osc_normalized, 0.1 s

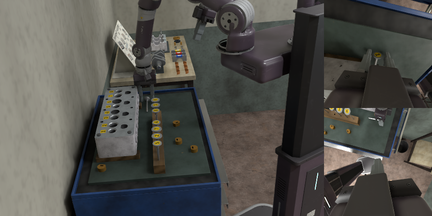R 344 160 272, 2 40 -92, 100 -4 0, 0. L 406 391 35, 1 0 -100, -45 -89 0, 38. Base. Camera -854 950 736, 78 -39 -48, -48 -87 -8

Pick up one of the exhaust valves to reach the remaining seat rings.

[-0.002, 0.000, 0.002, 0.000, 0.000, 0.000, 1.00, -0.001, 0.000, 0.006, 0.000, 0.000, 0.000, 0.19, 0.000, 0.000, 0.000]
